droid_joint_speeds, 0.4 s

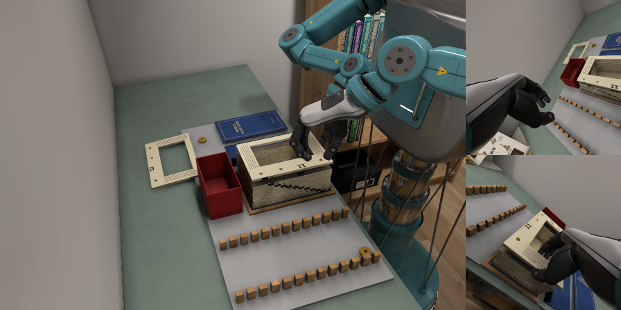R joints 58 19 -89 126 15 -105 97, 355 -13 120, 5 5 -100, 100 -2 5, 29, tips 15 25 124, 24 69 125, 6 69 125. L joints 110 62 -98 115 81 -60 32, 482 230 312, 0 0 -100, -90 43 0, 20, tips 15 -29 124, 24 -64 126, 7 -64 125. Torso joints 398. Base. Camera 756 698 748, -18 -75 -64, -96 28 -5

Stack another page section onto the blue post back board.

[-0.03, 0.01, -0.03, -0.03, -0.04, 0.04, 0.00, 0.86, 0.001, -0.006, 0.004, -0.001, 0.003, 0.001, -0.001, 0.004, 0.002, 0.00, 0.00, 0.00, 0.00, 0.00, 0.00, 0.00, 0.79, 0.000, 0.000, 0.000, 0.000, 0.000, 0.000, 0.000, 0.000, 0.000, 0.000, 0.000, 0.000, 0.000]
